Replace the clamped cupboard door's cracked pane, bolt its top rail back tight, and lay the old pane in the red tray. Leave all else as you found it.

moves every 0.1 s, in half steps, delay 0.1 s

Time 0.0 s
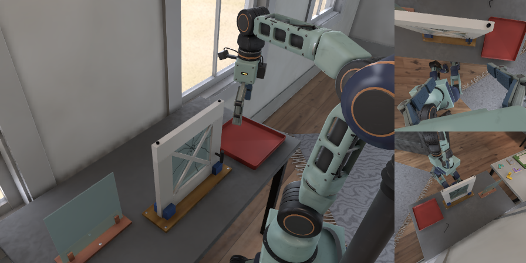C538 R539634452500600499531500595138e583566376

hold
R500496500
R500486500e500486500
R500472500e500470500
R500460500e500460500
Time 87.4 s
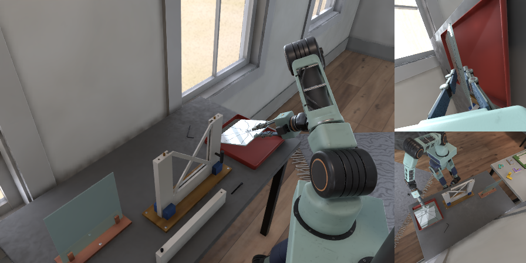C538 R572709521439560551547580461024e579593458

R512550491
R507540494
R503526495497500497500
R503514495494500491500
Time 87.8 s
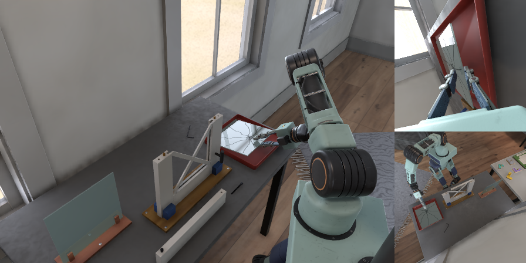C538 R574720519439561551547579461024e581601461

R505502497488500484500
R507498494483500477500
R507498494478500474500
R505498495478502472500
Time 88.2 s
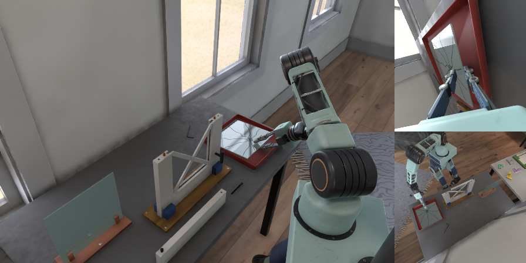C538 R576722518448573544556568454024e574596459

R505498497478502472500e439478483
R505498497480500474500
R503498497485500479500
R502498498491500486500
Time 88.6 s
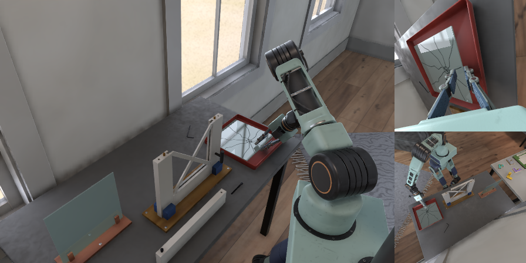C538 R576722518464588531568548444023e562592455

R502502500494500493500
hold
hold
hold
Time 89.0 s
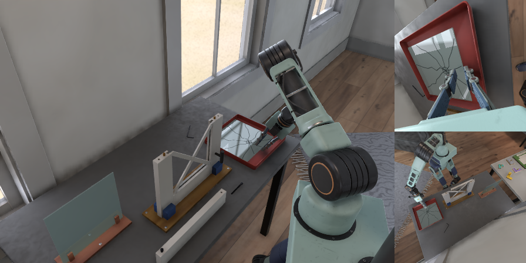C538 R577722517468591528570542442023e561592455

R502490498498500498500
R502476498495500495500
R497454503494500491500
R491436504492500490500
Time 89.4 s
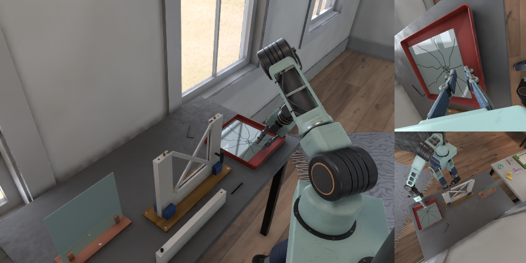C538 R577717517471592525571538441023e558589453

R486420501489500488500
R478412494490500490500e454454459
R468408482494500493500e454448451
R459410472497500495503
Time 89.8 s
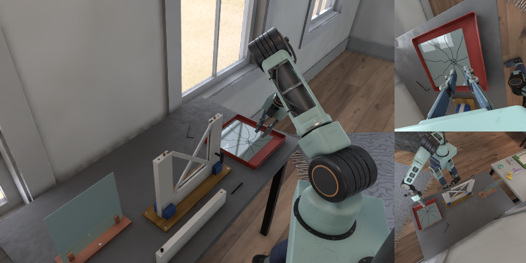C538 R572698516478596519574529439023e549578444

R456408467497500497500
R456408467495500497500
R455408465
R455410465495500497500e475452434
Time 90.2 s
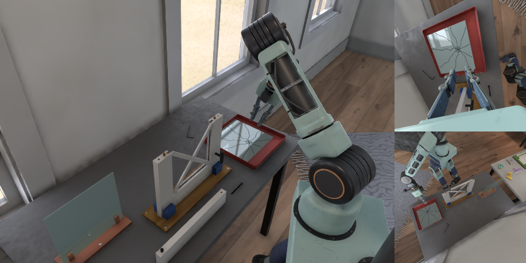C538 R563677508481597517574526438026e543564429

R456408467495498497500e475458434
R452408467495498497500
R451414464495500497500
R446418459495500497500
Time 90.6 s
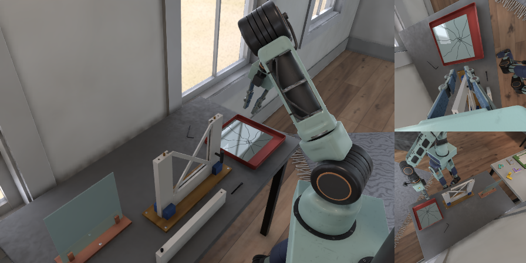C538 R553657500484598515575522438026e539554413

R436430452
R427446446497500497500e482480428
R419468440495500497500e477490429
R413484437495498497500
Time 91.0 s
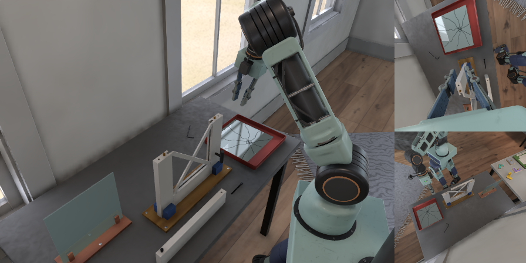C538 R537645488486598513576519437026e535549397

R414494435495498497500
R412500433495500497500
R415502437
R412502435495500497500e476508444
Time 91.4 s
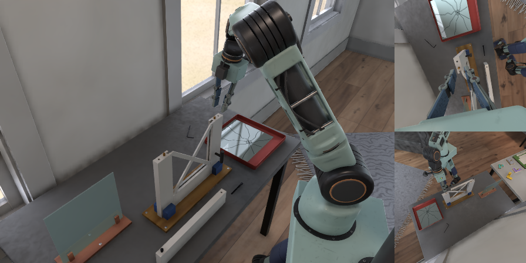C538 R519644474489599511576515437026e532548383

R414500435e474514448
R412500435495498497500
R414500435
R414500435498500498500
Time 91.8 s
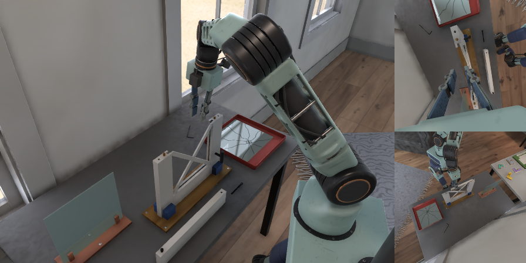C538 R500644459491599508577512437026e527551372

R414500433495500497500
R412500433e475524462
R414502435496500499500
R414500435496500499500
